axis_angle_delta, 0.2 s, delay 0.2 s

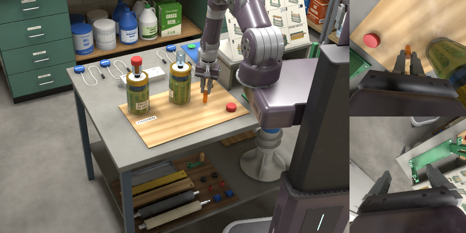R 404 -292 1142, 0 0 -100, 0 100 0, 94. L 457 246 845, 0 0 -100, 42 91 0, 18. Base. Camera -970 608 1879, 77 -12 -63, -14 -99 2

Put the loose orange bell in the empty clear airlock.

right position: -0.1 0.0 0.0; rotation: 0.57 -0.82 -0.03 0.1
left position: 0.4 0.9 8.3; rotation: -0.15 0.99 -0.02 0.1; gripper: 1.2
base: 0.0 0.0 0.0
